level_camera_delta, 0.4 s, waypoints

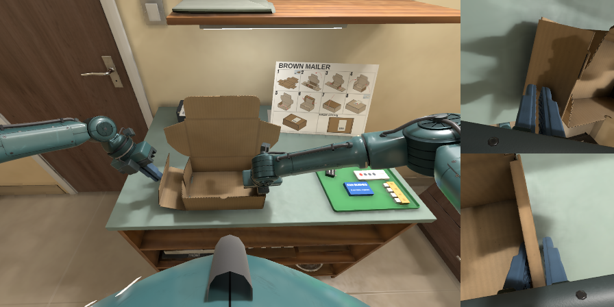R 101 540 395, 8 89 44, 99 -11 3, 16. L -228 476 376, 44 90 2, 90 -44 2, 6. Base. Head 0 45. Camera 564, 0 71 71, 100 0 0

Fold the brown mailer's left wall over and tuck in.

R501510502502501498497 L558482501499500530517 B500500500 E499500
